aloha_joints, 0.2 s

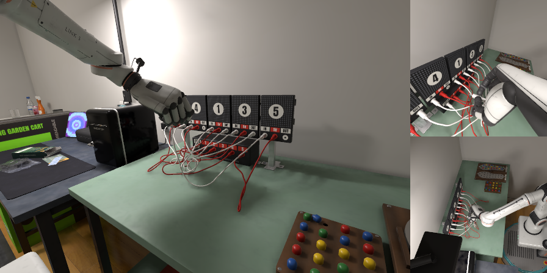R joints -28 3 108 -74 78 115, 627 94 950, 47 7 -88, 20 -98 3, 0, tips 25 53 154, 26 78 156, 9 64 89, -14 61 79, -31 60 72. Torso joints 328. Base. Camera 131 -386 1097, 77 58 -28, 59 -81 -6
[-0.494, 0.049, 1.883, -1.283, 1.359, 2.000, 0.00, 0.025, 0.053, 0.154, 0.026, 0.078, 0.156, 0.009, 0.064, 0.089, -0.014, 0.061, 0.079, -0.031, 0.060, 0.072, 0.328, 0.000, 0.000, 0.000]

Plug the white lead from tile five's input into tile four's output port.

[-0.476, 0.182, 1.728, -1.238, 1.519, 1.972, 0.00, 0.026, 0.060, 0.150, 0.027, 0.070, 0.152, 0.009, 0.064, 0.089, -0.015, 0.061, 0.080, -0.030, 0.059, 0.073, 0.328, 0.000, 0.000, 0.000]
